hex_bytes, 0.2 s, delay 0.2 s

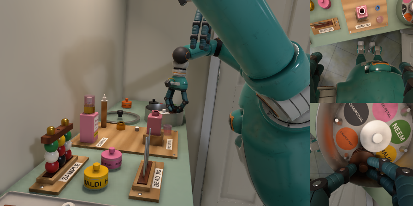R 111 240 956, 0 100 0, -76 0 65, 17, tips 0 -17 145, 12 18 146, -12 16 146. L 131 -28 637, 0 100 0, 35 0 93, 126, tips 0 75 145, 12 -74 147, -12 -74 147. Base. Camera 1154, 2 22 97, 100 -8 0

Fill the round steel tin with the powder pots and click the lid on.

7FD807751800800800D3E800800800800800800800800800800800800800800800000800800800800800800800800800800800800
